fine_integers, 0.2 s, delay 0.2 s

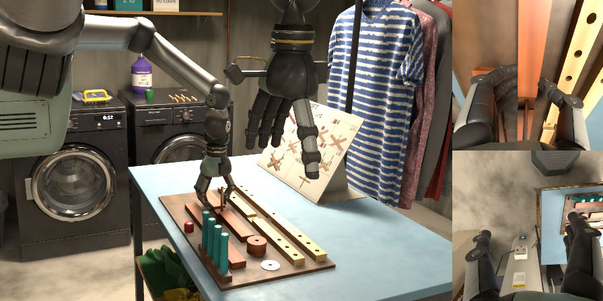R 415 -337 379, 0 0 -100, 0 100 0, 126, tips 0 -75 145, 23 74 147, 0 74 147, -23 74 147. L 547 290 30, 0 1 -100, 100 0 0, 30, tips 0 26 144, 23 -23 147, 0 -22 146, -23 -22 147. Base. Camera 82 -922 580, 36 89 -29, 93 -37 2
41529,-33677,37862,-4,-31394,-14,12610,0,-7531,14509,2303,7364,14674,0,7364,14674,-2303,7364,14674,54655,29028,3011,-22200,-22120,-103,3017,0,2551,14449,2303,-2255,14651,0,-2236,14649,-2303,-2216,14662,0,0,0

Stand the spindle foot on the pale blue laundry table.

41493,-33711,37865,-3,-31403,-5,12610,0,-7528,14510,2303,7360,14675,0,7360,14675,-2303,7360,14675,54137,31399,7058,-21693,-22640,5,1532,0,-27,13407,2303,-850,14148,0,-886,14208,-2303,-817,14160,4,-10,-3
